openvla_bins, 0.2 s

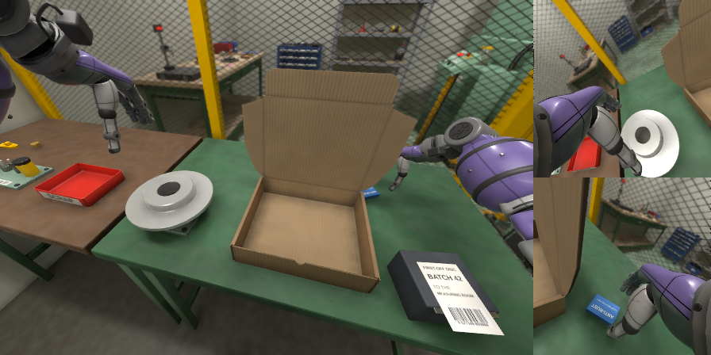R 360 2 616, -20 78 59, -34 -62 71, 68, tips 15 5 125, 21 88 125, 4 89 125, -12 89 122. L -254 -89 374, 0 78 63, 0 63 -78, 96, tips 15 12 123, 21 -106 124, 4 -106 125, -12 -107 122. Base. Head 0 39. Camera 461, 0 -78 -63

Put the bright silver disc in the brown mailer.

123 131 133 128 128 128 181 128 128 128 128 128 128 128 128 128 128 128 128 128 128 128 128 128 128 255 128 128 128 128 128 128 128 128 128 128 128 128 128 128 128 128 128
